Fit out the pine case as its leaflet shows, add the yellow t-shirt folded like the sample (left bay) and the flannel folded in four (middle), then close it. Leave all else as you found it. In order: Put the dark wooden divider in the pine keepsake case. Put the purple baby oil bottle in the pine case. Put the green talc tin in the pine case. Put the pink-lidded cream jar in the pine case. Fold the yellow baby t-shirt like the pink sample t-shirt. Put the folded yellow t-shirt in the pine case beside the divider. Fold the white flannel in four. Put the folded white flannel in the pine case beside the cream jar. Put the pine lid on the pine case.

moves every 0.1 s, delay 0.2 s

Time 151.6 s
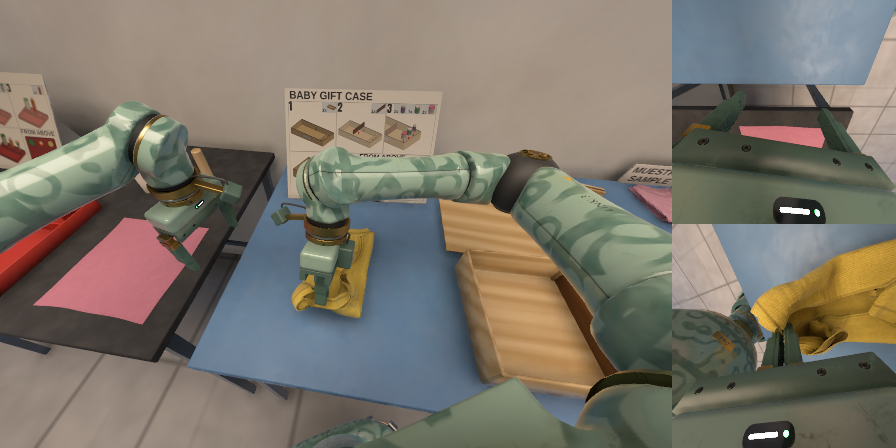C548 R492601296492594467522534591004e569555322 L439593321500600500464500407101e390547268 E482548

R497520485513499497500
R498519490511500498500
R499517494509500498500
R499515496507500499500
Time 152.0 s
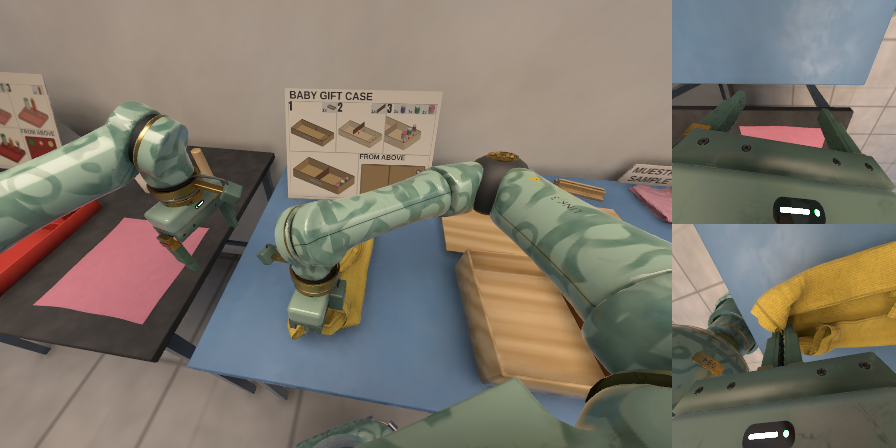C548 R490610289497599487522513597004e560556322 L439593321500600500464500407101e390547268 E482548

R499514497505500499500e494511497
R500513498503500499500
R500512498503500500500
R500511499503500500500
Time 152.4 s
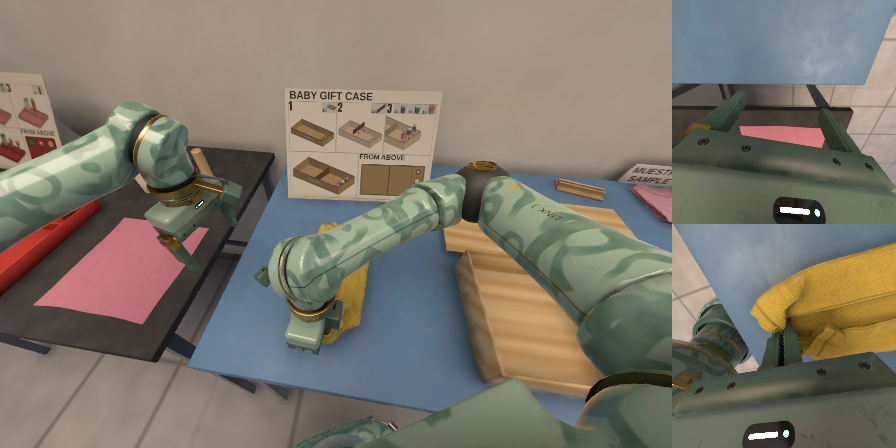C548 R490617287499600496523504597004e555560321 L439593321500600500464500407101e390547268 E482548

R501509499503500499510
R500505498502500499509
R499502497500500500513
R500501496
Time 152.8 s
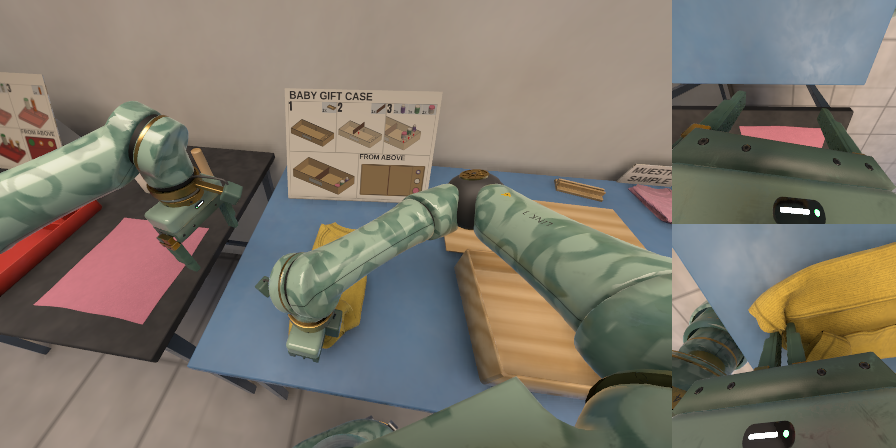C548 R490622287500600500523500597014e553563320 L439593321500600500464500407101e390547268 E482548

R500501495500500500517
R499501495
R499500495500500500509
R500500495
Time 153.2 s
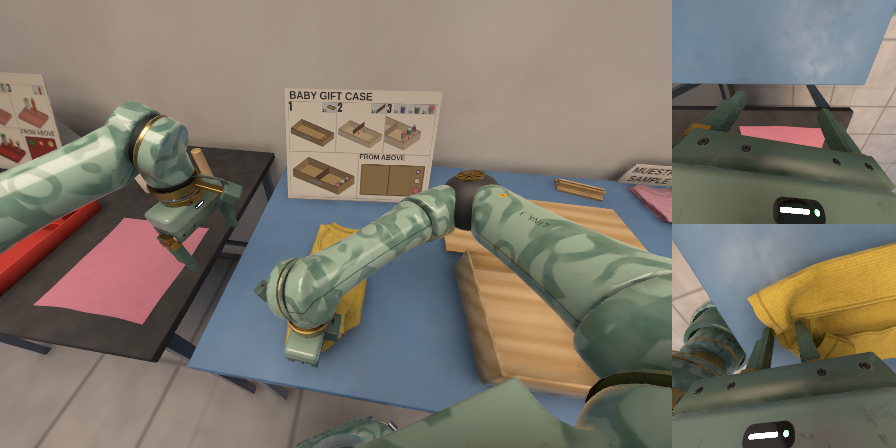C548 R489622286500600500523500597031e552563320 L439593321500600500464500407101e390547268 E482548

R500500496
R500495497
R501488498
R507478498
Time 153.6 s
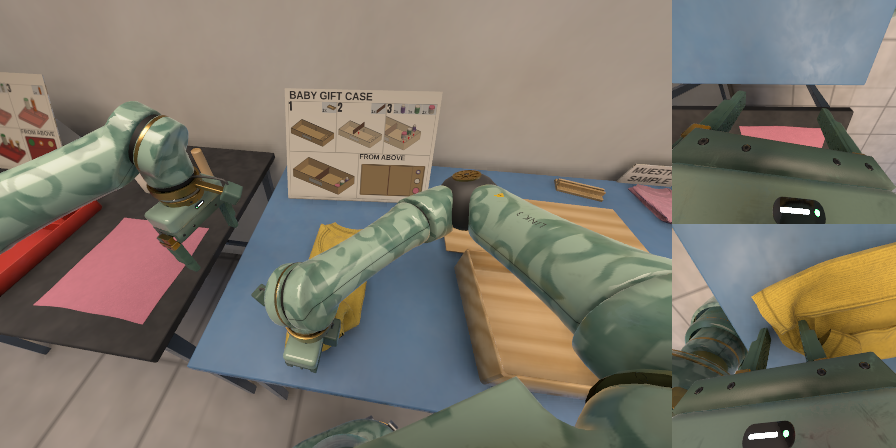C548 R489621284500600501523499597040e551563320 L439593321500600500464500407101e390547268 E482548

R515471497
R524470495
R531473493e521478505
R533479492e525484503
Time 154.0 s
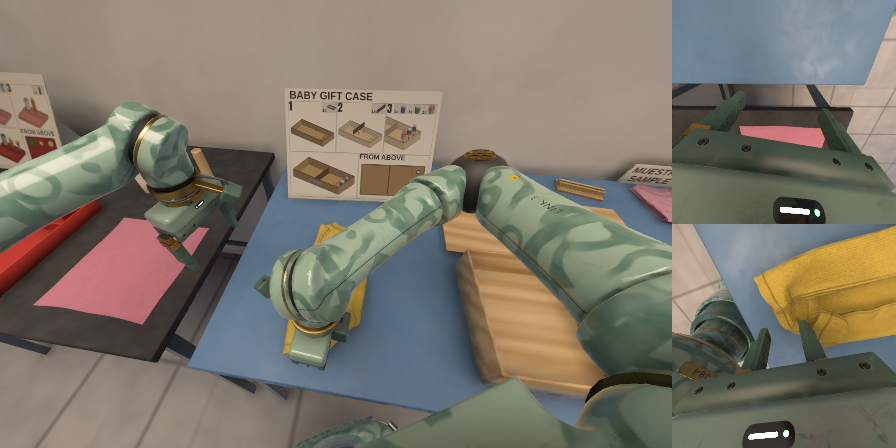C548 R493611283500600501523500597040e552555322 L439593321500600500464500407101e390547268 E482548

R531486493e524488501
R519493496e515493500
R507498498e504498500
hold
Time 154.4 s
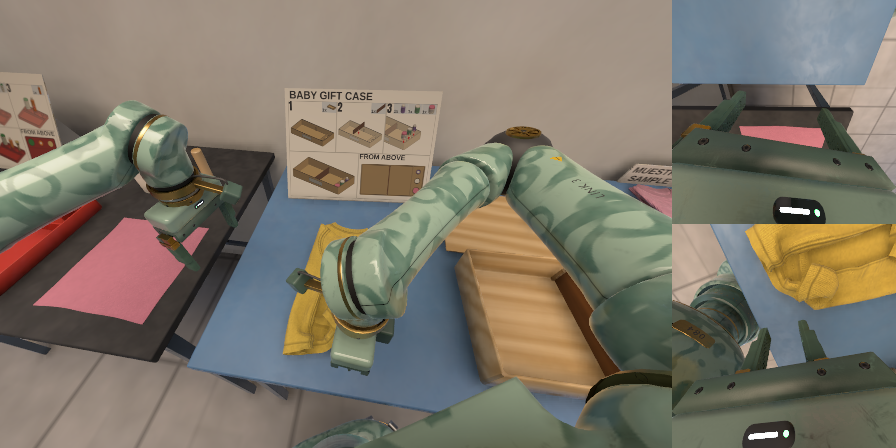C548 R506603280499600500523500597040e562547324 L439592321500600500464500407101e390547268 E482548

R500500500
B500500499
B500502492
B500506478
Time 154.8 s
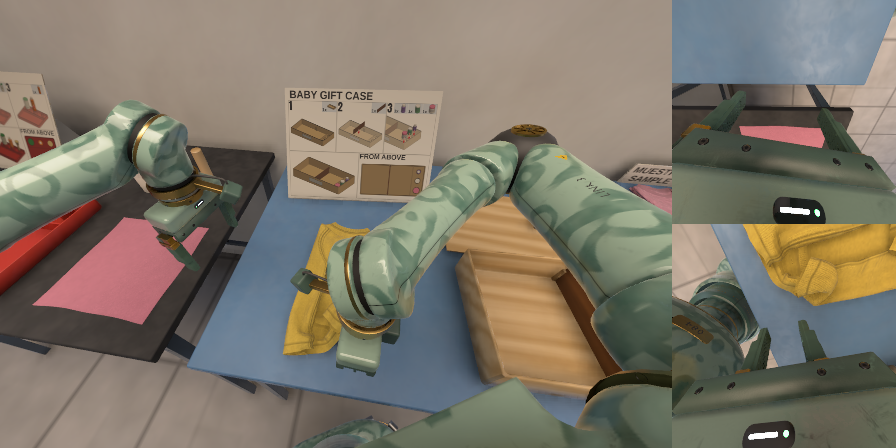C548 R507603280500600500523500597040e564547324 L439592320500600500464500407101e390547268 E482548

B499510463
B499514450
B499516440
B500518434
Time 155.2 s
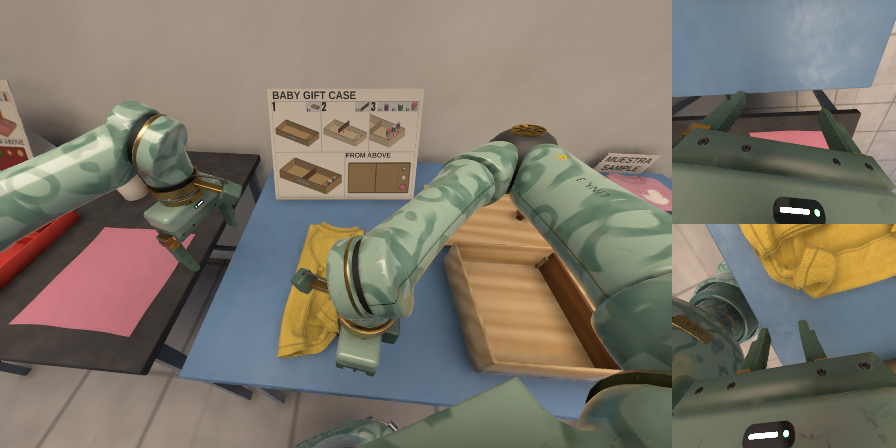C548 R507603280500600500523500597040e562547325 L439592320500600500464500407101e390547266 E482548

B500519431
B499518431
B499517435
B499515443
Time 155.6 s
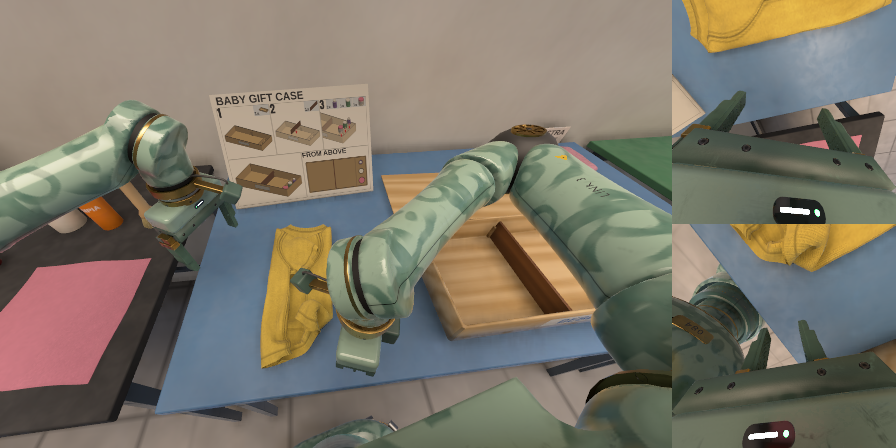C548 R507603280500600500523500597040e562547326 L439592320500600500464500407101e390547265 E482548

B500513454
B500509468
B500505483
hold
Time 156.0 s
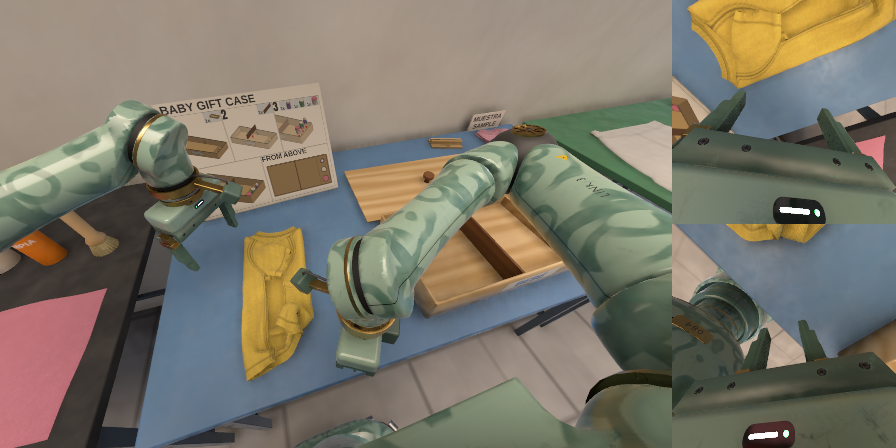C548 R507603280500600500523500597040e563547325 L439592320500600500464500407101e390547267 E482548

hold
hold
hold
hold
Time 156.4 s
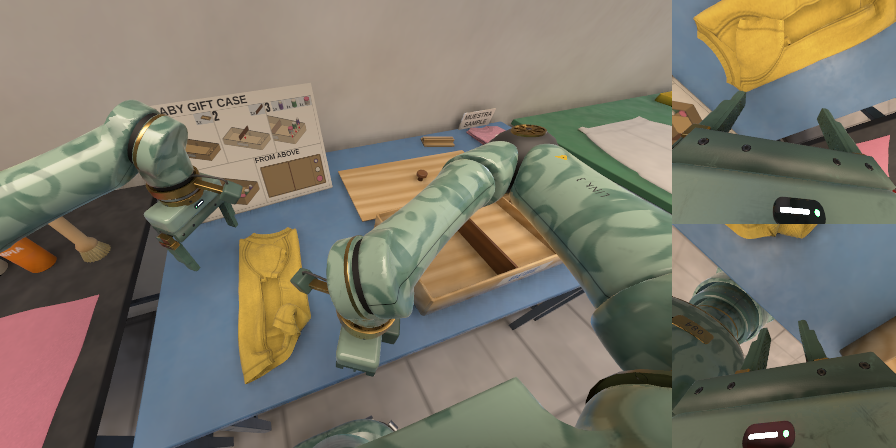C548 R507603280500600500523500597040e564547324 L439592320500600500464500407101e390547268 E482548

R495500502 L499500498500499500497
R489500504500501500495 L498500495500497499492
R482500507500502500500 L496500493500494498500
R476500510500503500496 L494501490500493498494
R471500513500503500500 L493501489500492497500
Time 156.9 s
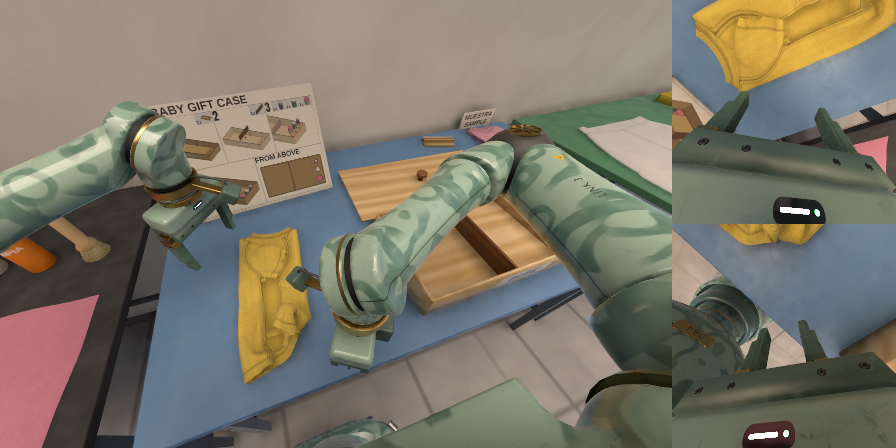C548 R505603281500600500524500597035e562547324 L439592320501600500466500406093e389547267 E482548

R467500514500503500496 L493501488500491496493
R466500515500504500500e477503498 L492501487500490497500
R466500515501504501496e477505497 L492502486500490497494
R466501515501504501500 L493502487500490496500
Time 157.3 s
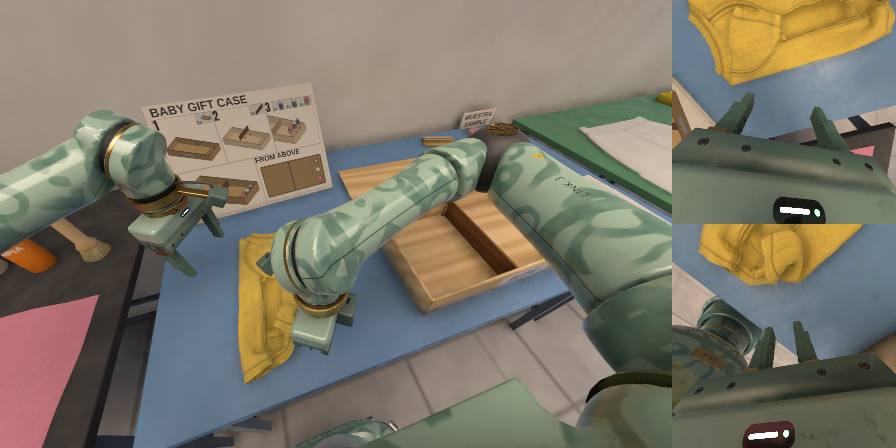C548 R492603286500600500528500596027e553546324 L436593315505600500478502402080e385550262 E482548

R466502515500504500497 L493502487500490496493
R466504513500503500500 L492501487500490497500
R468508511501502501500 L492501487500491497496
R472512508 L493501488499492497500
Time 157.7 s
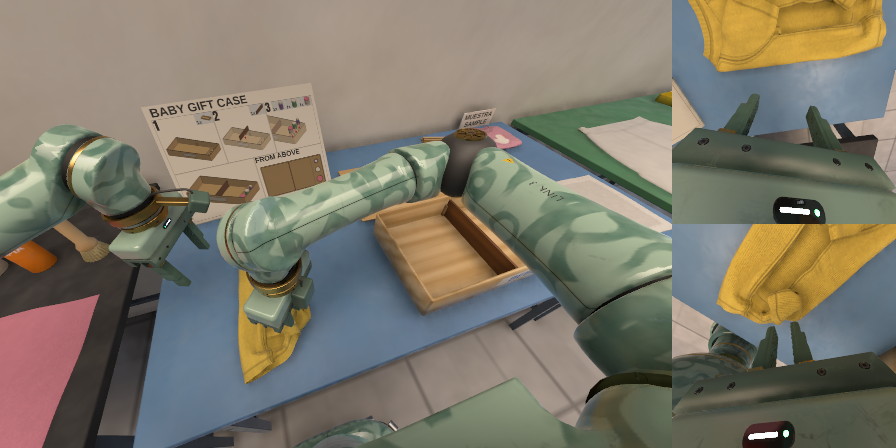C548 R477604293501600500534500594020e543548323 L432594309510599502494503400067e380554255 E482548

R477514506 L494501490499492498497
R483513504 L496501493500494498500
R489509502 L497500495500496499500
R495505501
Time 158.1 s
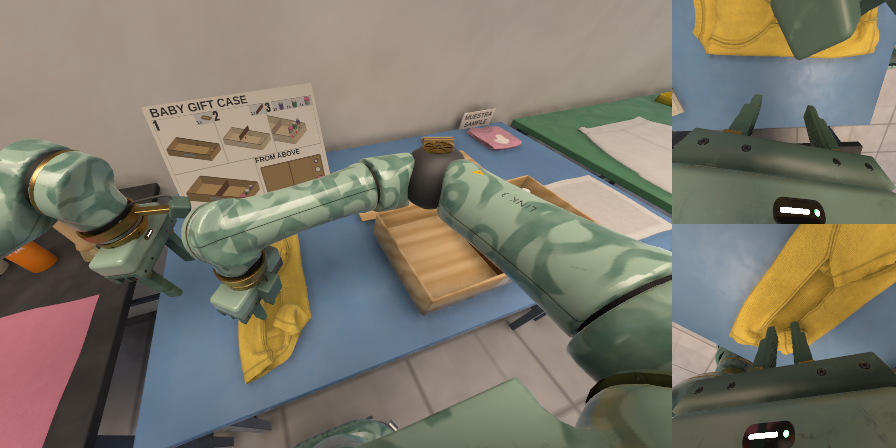C548 R465608298501600500536500593020e533551320 L429595304514599503507502400060e377556249 E482548

R499501500
hold
L500500499
R500499500500501500500
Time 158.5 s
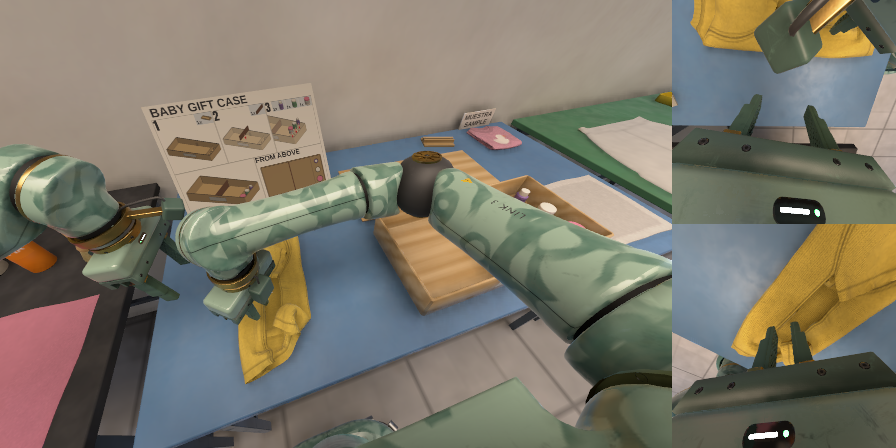C548 R462611298500600500535500594020e530554318 L428595303515599504511502401060e376557247 E482548

R502500501500503500500
R503500502500505500500
R505500505500508500500e506502502
R507501506500511500500
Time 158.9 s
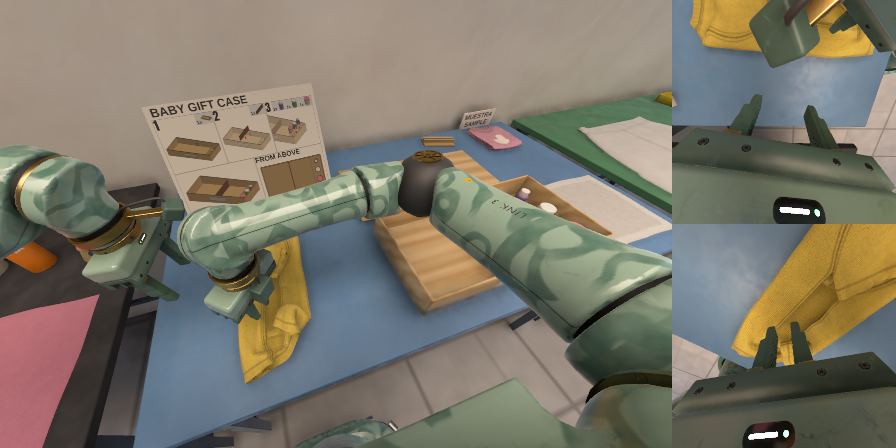C548 R462611299500600500538500592020e531553319 L428595303515599504511502401060e376557247 E482548

R509501508500514500500
R510501509500516500500
R510501508500516500500
R510501509500516500500
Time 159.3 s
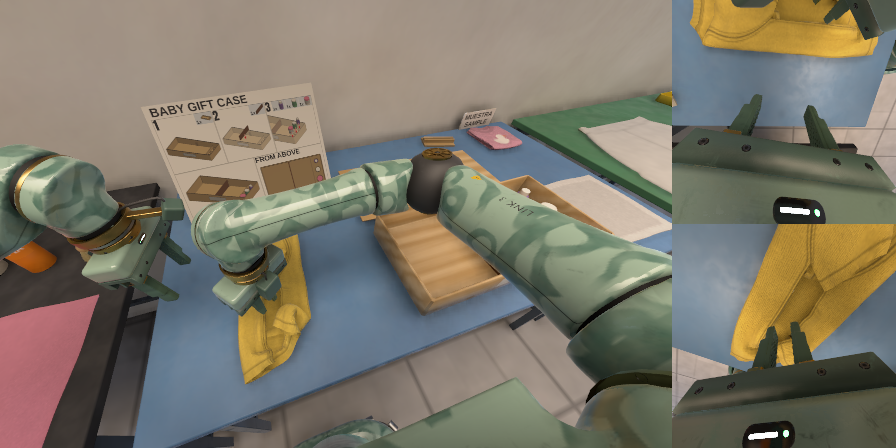C548 R466611302500600500555500584020e534553320 L428595303515599504511502401060e376557247 E482548

R510501509500517500500
R509501509500517500500
R509502509500516499500
R509503508500515499500
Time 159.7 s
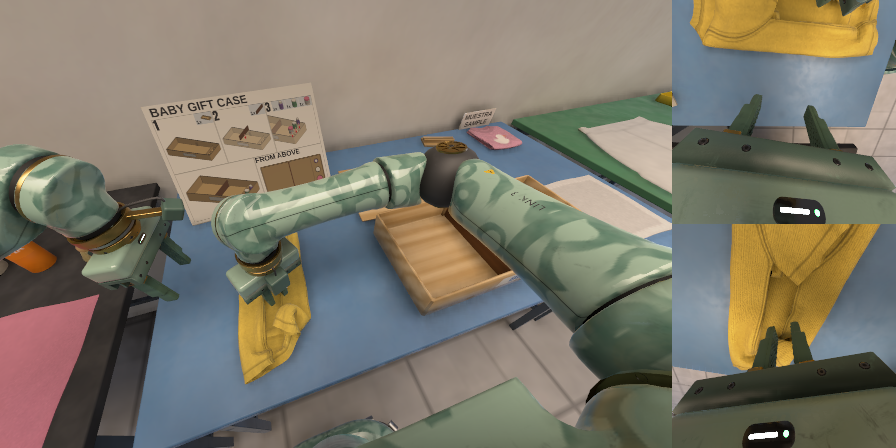C548 R470612306500600500574500567020e539552321 L428595303515599504511502401060e376557247 E482548

R507509505500509500500
R505514503
R503513502
R501509501500500500500
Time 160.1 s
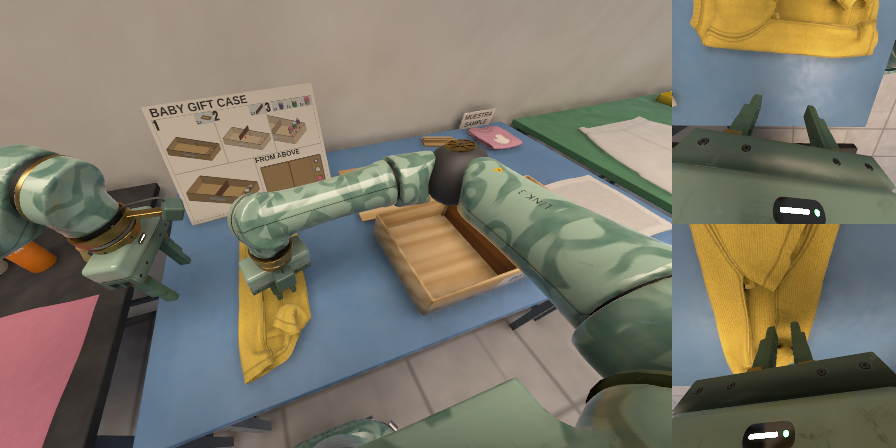C548 R473615309500600500585500553020e543551322 L428595303515599504511502401060e375557247 E482548

R500505500e501507498
hold
R501499499500500500497
R501499500500500500496
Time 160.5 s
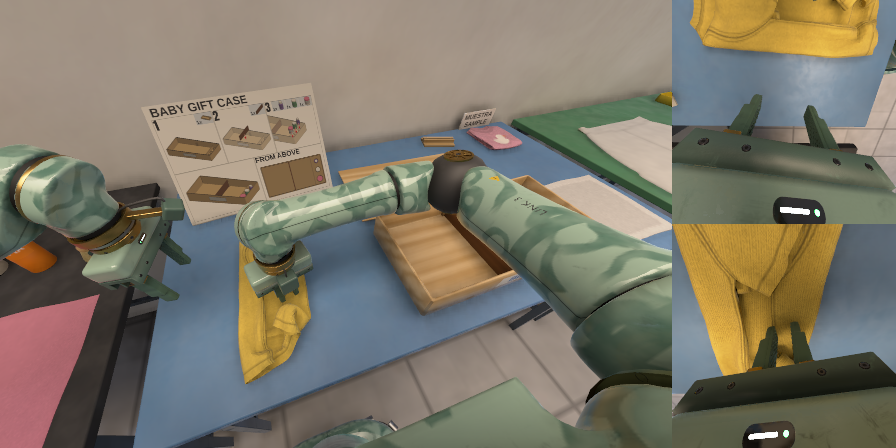C548 R474619309500600500585500553020e544555322 L428595303515599504511502401060e376557247 E482548

R500500500500500500509
hold
R500499499
hold
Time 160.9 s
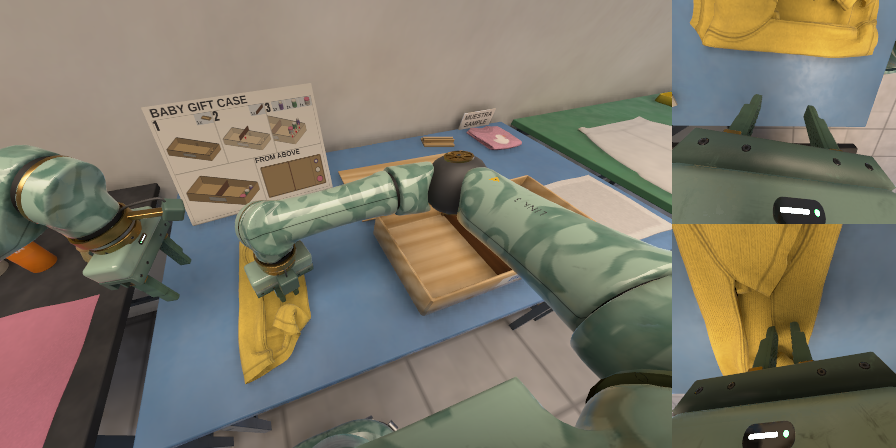C548 R474619310500600500585500553019e544555321 L428595303515599503511502401060e376557247 E482548

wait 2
R501500497
R502500494
R504500491
R505499488
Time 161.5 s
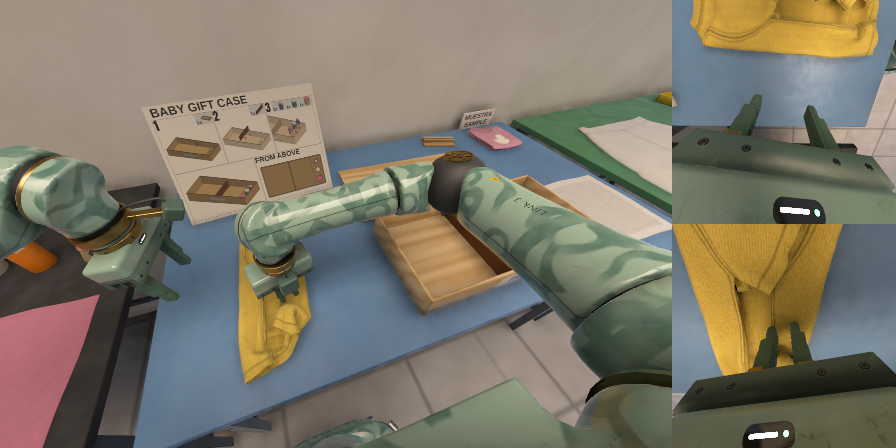C548 R474619309500600500585500553019e544555321 L428595303515599504511502401060e376557247 E482548

R505499486
R505500484
R506500483
R506499483
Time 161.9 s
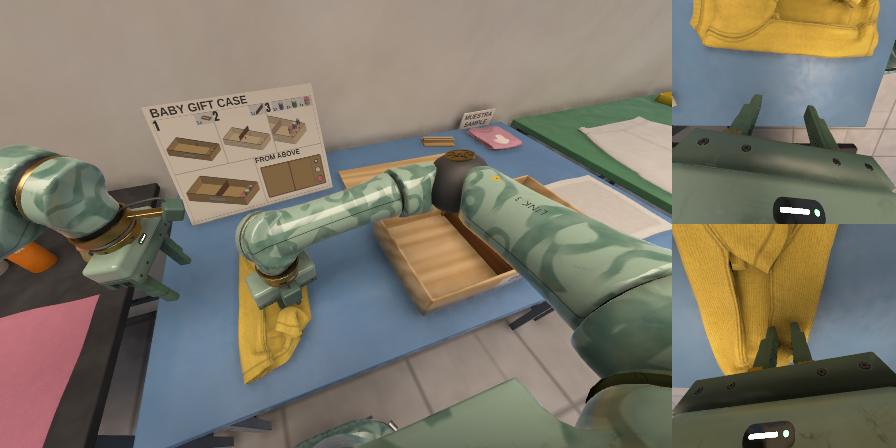C548 R476619303500600500585500553019e544555322 L428595303515599504511502401060e376557247 E482548

R506499483
R506500484
R505500485
R505500487
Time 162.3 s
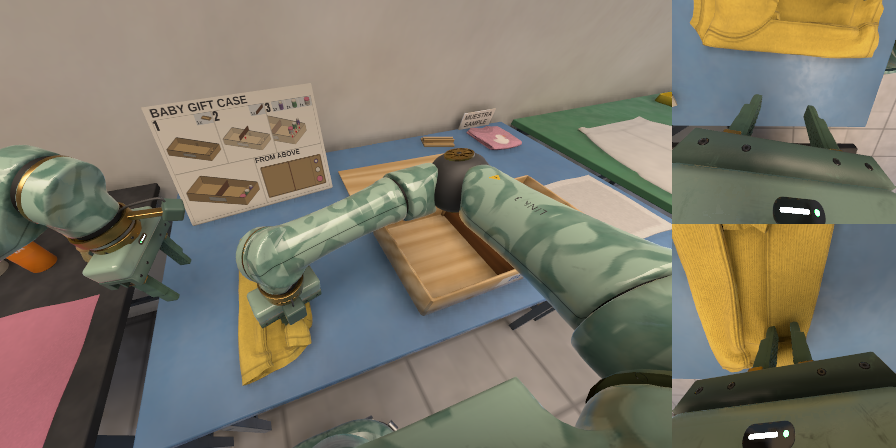C548 R478619296500600500585500553019e544554322 L428595303515599504511502401060e376557247 E482548

R504499490
R502499493
R501500496
hold
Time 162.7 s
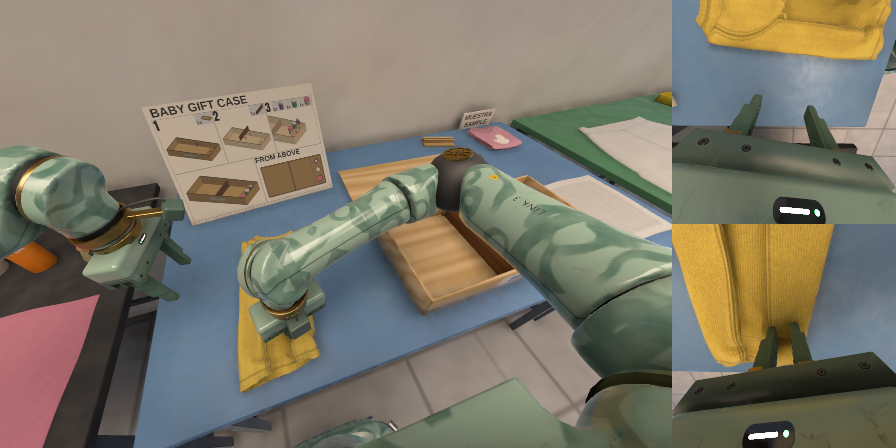C548 R480619291500600500585500553019e544554322 L428595303515599504511502401060e376557247 E482548

hold
hold
R501499497500498500500
R502499494500495500500e501504500
R504499491500491500500
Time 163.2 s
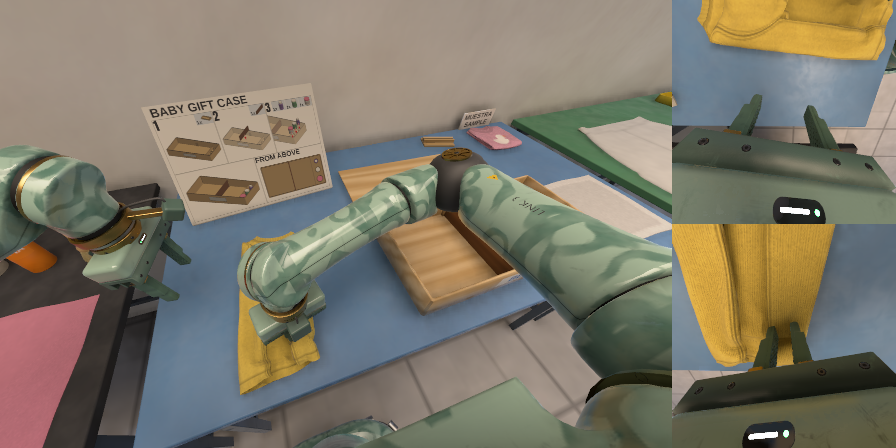C548 R480619290500600500585500553019e544554322 L428595303515599504511502401060e376557247 E482548

R505499488500488500500
R504497488500486500500
R504496490500485500500
R504496492500484500500
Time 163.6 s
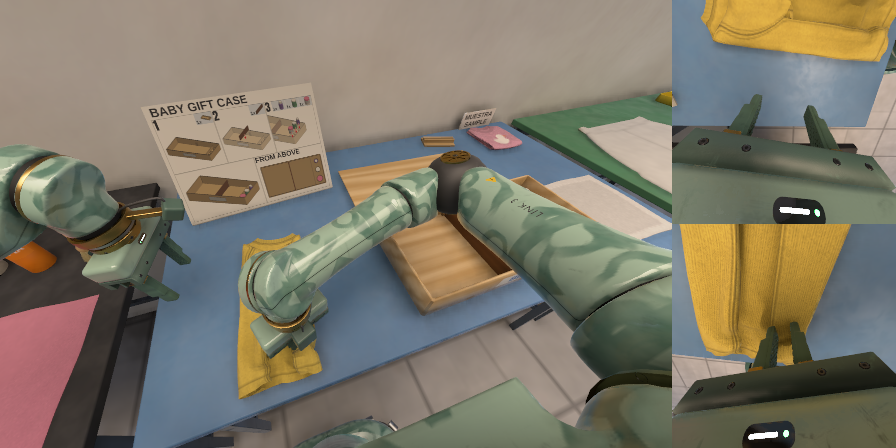C548 R482619286500600500576500566019e543555321 L428595303515599503511502401060e376557247 E482548

R503495493500483500500
R503492495500484500500
R503490498500484500500
R503488501500484500500e504499501
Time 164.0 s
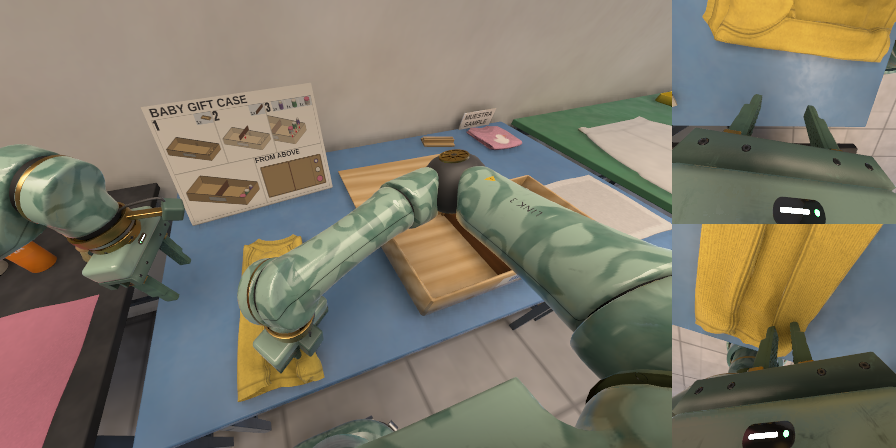C548 R483617283500600500557500582019e543555321 L428595303515599504511502401060e376557247 E482548

R504487502500484500500e505498501
R504488502500485501500e506495502
R504490502500485501504e507496502
R504493502500484502500
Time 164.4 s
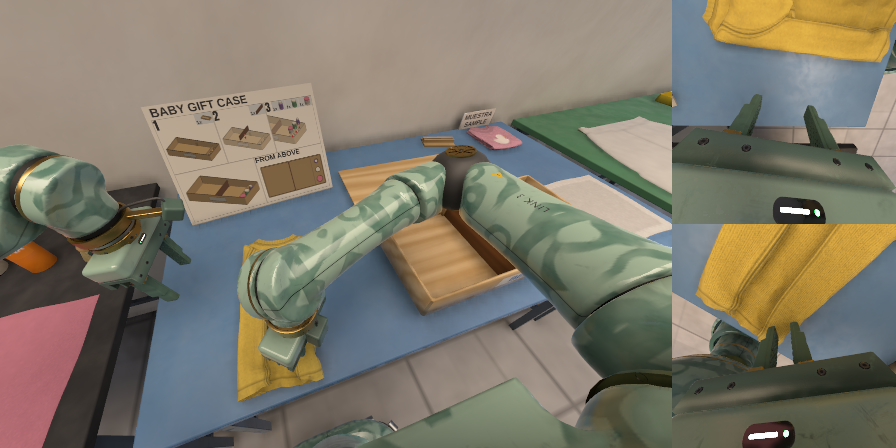C548 R484612283500600500535500594019e544553322 L428595303515599504511502401060e376557247 E482548

R504495503500484504506
R505496503500485505500
R505496503500485505504
R505496502500484505500
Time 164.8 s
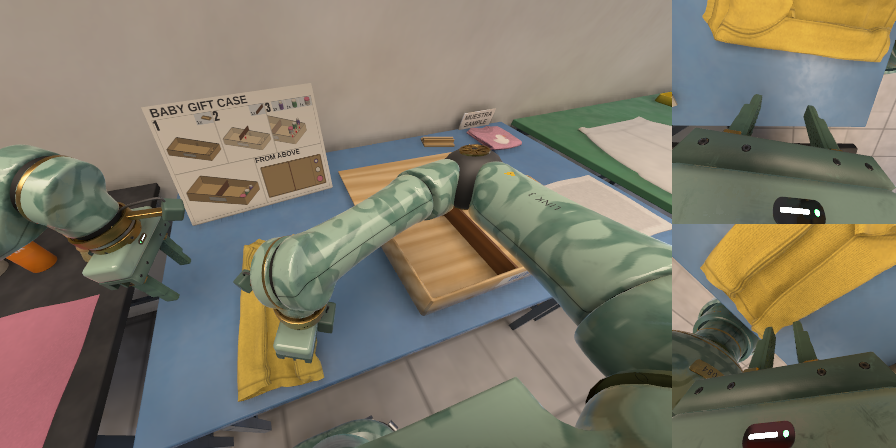C548 R486609284495600500512501599026e549554323 L428595303515599504511502401060e376557247 E482548

R504495502500485505503
R504496502500486505500
R503497502500488504500
R503497501500491503500e509507498
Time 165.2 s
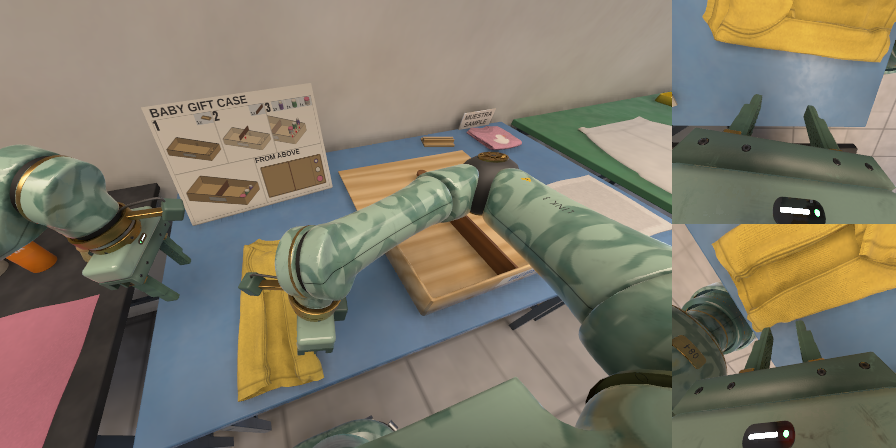C548 R488607286488599498488501599033e556556322 L428595303515599504511502401060e376557247 E482548

R502498501500494502500
hold
hold
hold
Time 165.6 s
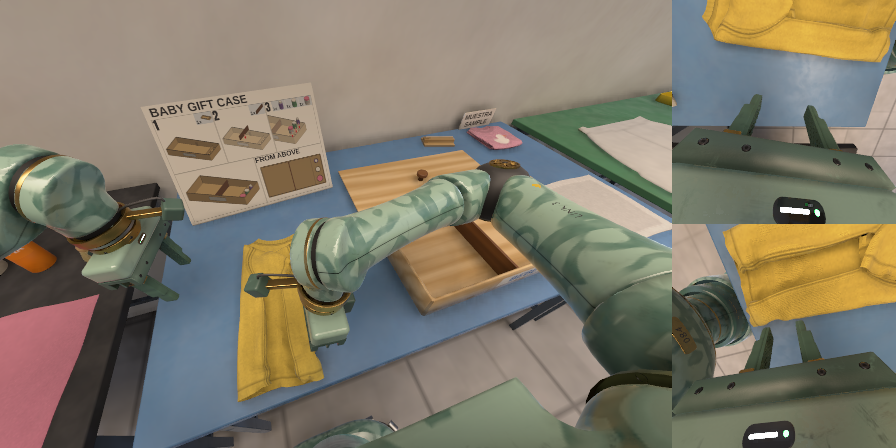C548 R489606286485599496476500597033e561559321 L428595303515599503511502401060e376557247 E482548

hold
R500501498 L504501496500499500500
R500502496500500499500 L509502490500499500494
R500503494 L513504484500498501500
R500504494501500499500 L517506479499498501489
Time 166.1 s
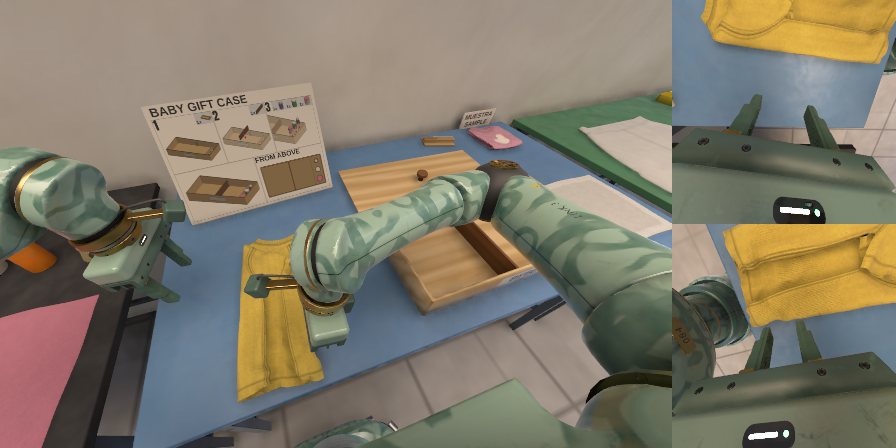C548 R489606286485599496476500597033e561559321 L430595302515599504511502401060e376557247 E482548

R500505493501501499500 L522508475499498501500
R499505492500501499500 L524509472499497502494
R499506491500500499500 L525509470499496502500
R499506491500500498500 L525509470499497501495
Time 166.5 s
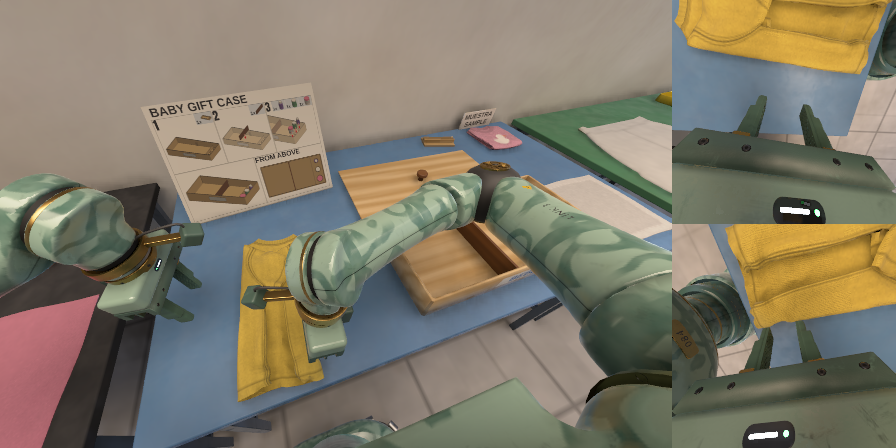C548 R489608283487599497477500597033e558560321 L438598292512599503515502401041e376560246 E482548

R500506491500501498500 L525509471498497501500
R499506491501501499500 L525510472498497501500
R499507491501501499500 L524514475499498501500e511509509
R499506491 L523519479e512509509
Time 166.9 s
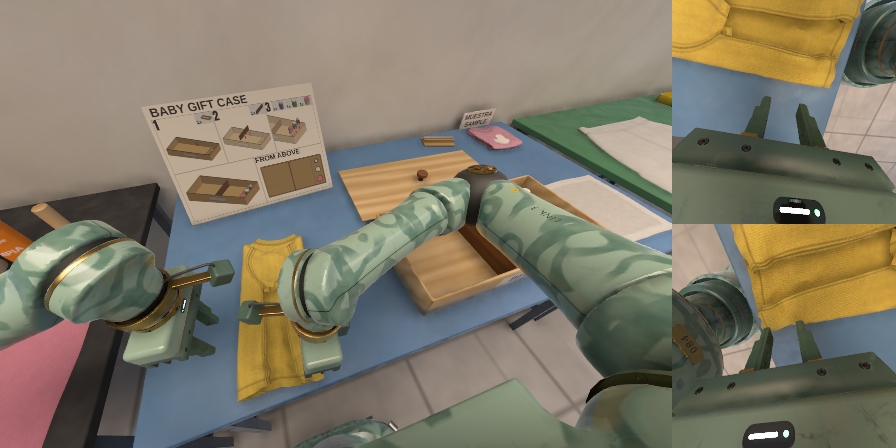C548 R489611279489599497477500597033e555561321 L449602279509600502520500402036e379565248 E482548

R500505492500500499500 L521521483
R500505493500500498500 L518521487500500500497
R499503495 L514516491500500500500
R499502496 L509510494
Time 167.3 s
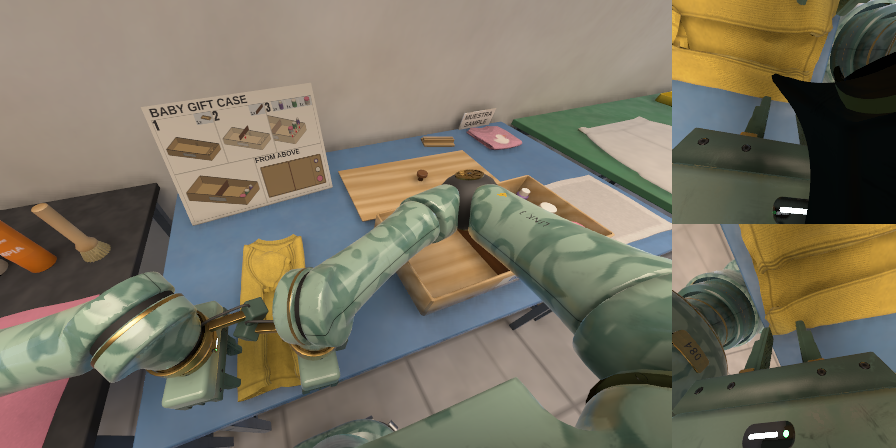C548 R488614276491600498478500598033e551563320 L458611271508600502521500402036e384570252 E482548

L505505497
hold
hold
hold
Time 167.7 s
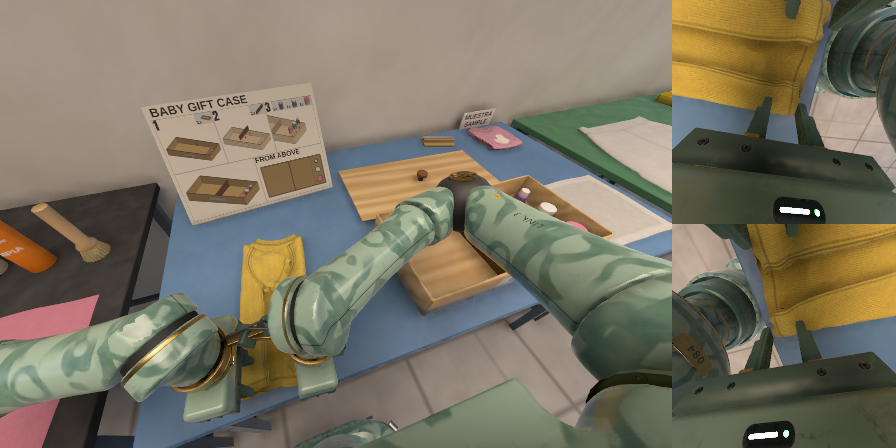C548 R488615275491600498478500598033e549563320 L462615269508600502521500402033e388574253 E482548

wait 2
R500501500 L500501499
R500502500 L499503499
R500504500 L499505499
R499506501 L499506499
R499507501 L498507498
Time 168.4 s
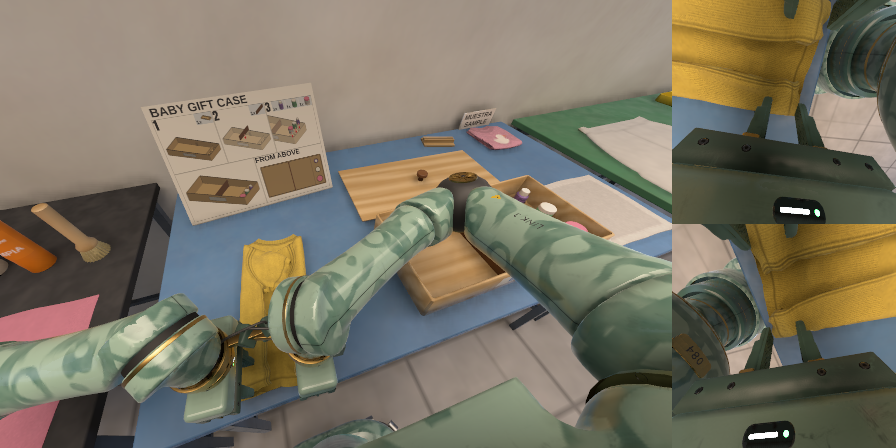C548 R488616275491600498478500598033e549564320 L461616269508600502521500402033e388575252 E482548

R499507501 L498508498
R499506501e502509497 L499508498
R499506500e502508497 L499507499
R499505500e501505498 L499505499
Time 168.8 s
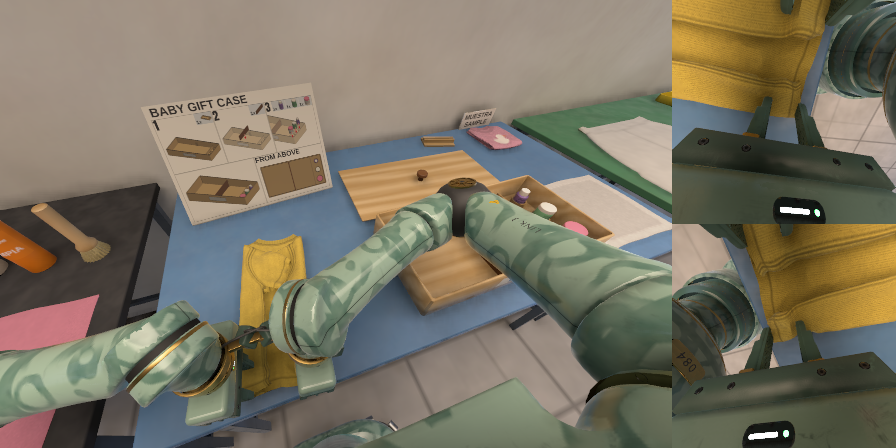C548 R487619275492600498478500598033e550566319 L461619268508600502521500402033e387576250 E482548

R499503500 L499503499
hold
hold
R500501500
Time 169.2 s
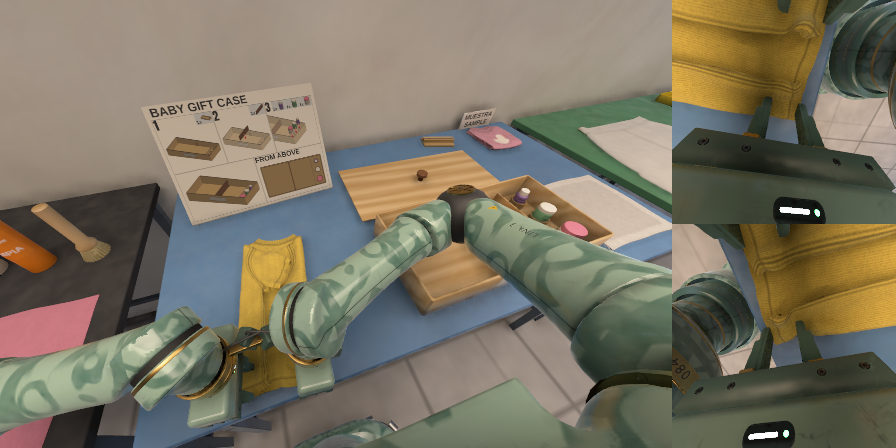C548 R487621276491600498478500598033e550568318 L460621268509600502521500402033e386577249 E482548

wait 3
R500502500500500500496 L500502499500500500496
L500502500
R500502501500500500492 L499502501499500500495e499496502
R500502502 L499502502
R500502502499501500495 L499502503500499500494
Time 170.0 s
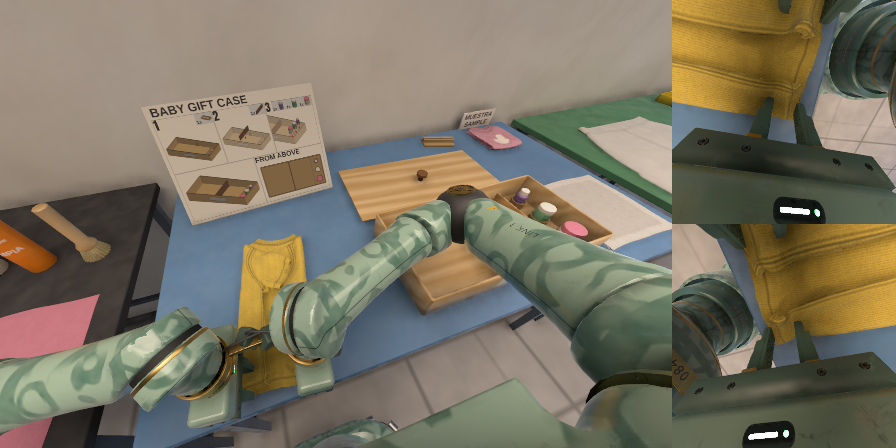C548 R487621276491600499478499598024e550568318 L460621268509600502521500402025e386577249 E482548

R499502503 L499502503
R499502503500500499495 L499502503500500500494
L499502503
R500502502500500500493 L499502503500500500493
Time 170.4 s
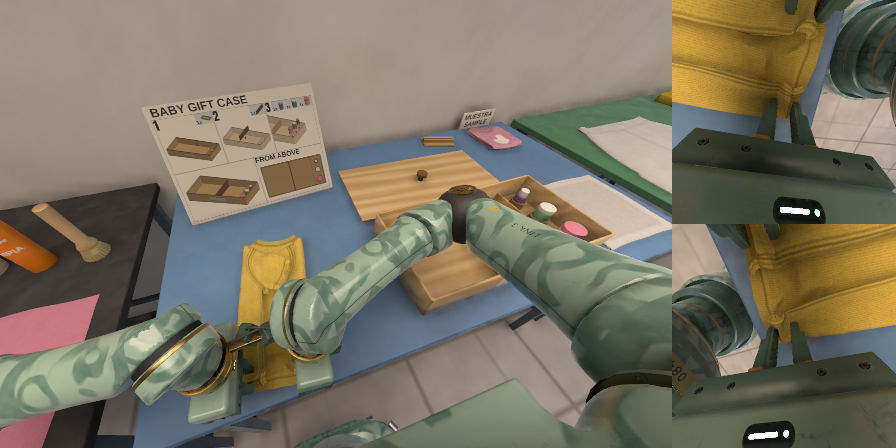C548 R486621277491600498479500598014e551569318 L460621269509600502522500402013e386576249 E482548

R500502504500500500493 L499502503500500500493
R500502504 L499502504
hold
R500502502
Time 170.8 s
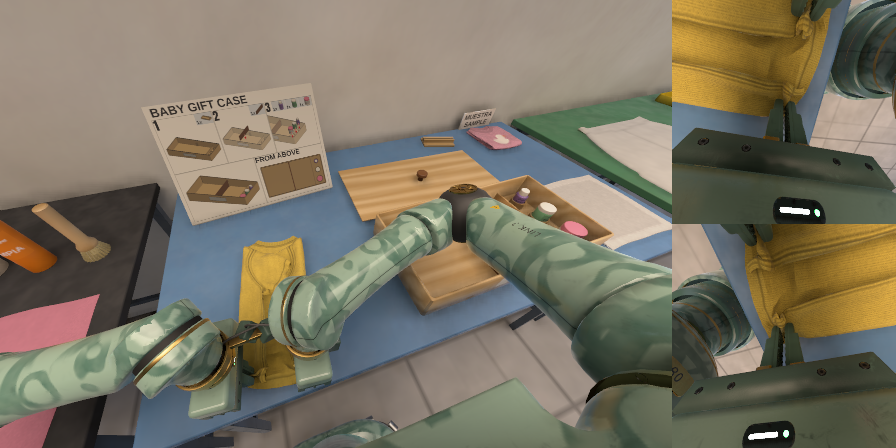C548 R486621278491600499478500598006e551568318 L460621270509600502521500402005e386576250 E482548

R500502501 L500502501
hold
hold
R500498500497500500500 L500498500498500500500
R500493500495500499500 L500493500496500500500
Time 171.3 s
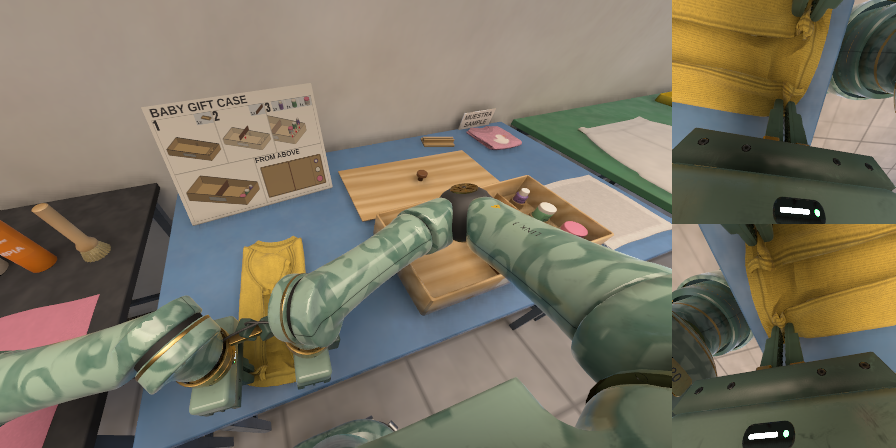C548 R486621279492600498478500598006e551568318 L460621271509600502521500402005e386576250 E482548

R500490501494500498500 L500490501494500499500
R500488502494500498500 L500487502493500498500
R500486503493500499500 L499485503493500498500
R499484504493500499500 L499484504493500498500
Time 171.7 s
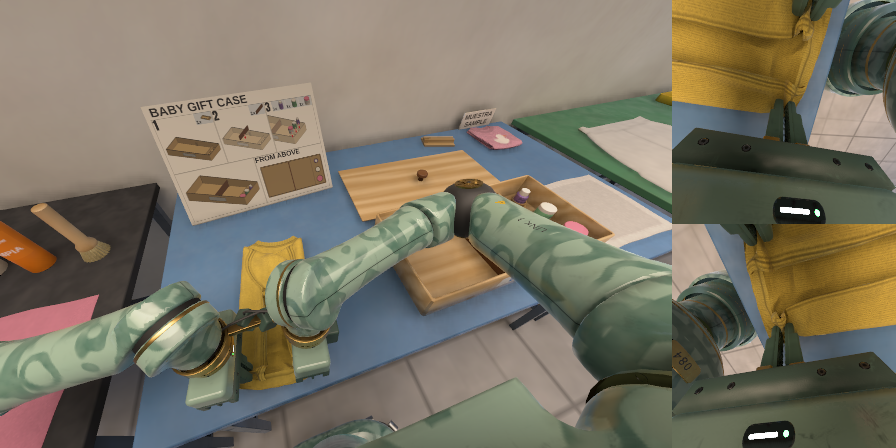C548 R486617279493599491478507597005e552566319 L459618271510599495521493403004e386575251 E482548

R499483506492500498500 L499483506492500499500
R498481508491500497500 L498481507491500498500
R497479511490500497500 L498479511490500498500
R497477515489500498500e503490503 L497477516489500498500
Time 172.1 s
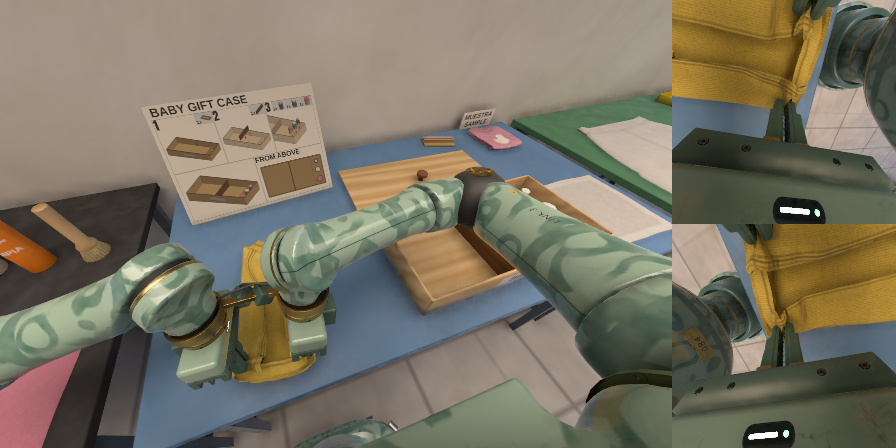C548 R486610281496598479479519596005e554562321 L459611273512598483521481404004e387571254 E482548

R496478519490500498500e503491502 L496478519489500498500
R495481522490500498500 L495480522490500498500
R494483524492500498500 L494483525492500498500
R494485527494500498500 L494485528494500498500
